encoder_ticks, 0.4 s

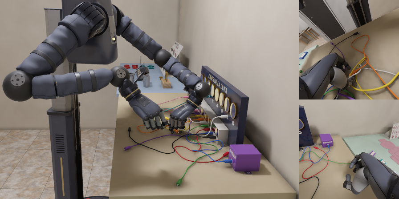R joints -43 43 13 143 10 -65 79, 335 -330 152, 22 26 -94, 77 -64 0, 10, tips 17 29 107, 18 65 107, 7 43 74, -10 40 66, -21 39 59. L joints 52 5 -81 56 91 -85 -102, 416 -18 16, -4 8 -100, 87 49 1, 15, tips 15 -26 124, 15 -68 125, 6 -44 74, -10 -40 66, -21 -39 59. Torso joints 825. Base. Camera 375 -1306 558, -6 95 -30, 100 8 2
1555,2533,2191,3677,2161,1307,2943,10,17,29,107,18,65,107,7,43,74,-10,40,66,-21,39,59,2643,2102,1128,2689,3084,1077,887,15,15,-26,124,15,-68,125,6,-44,74,-10,-40,66,-21,-39,59,825,0,0,2048

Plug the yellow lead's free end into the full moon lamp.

1555,2533,2190,3677,2160,1306,2943,10,17,29,107,18,65,107,7,43,73,-10,40,66,-21,39,58,2649,2119,1136,2729,3087,1070,917,14,15,-25,124,15,-68,125,6,-44,74,-10,-40,65,-21,-39,59,825,0,0,2048
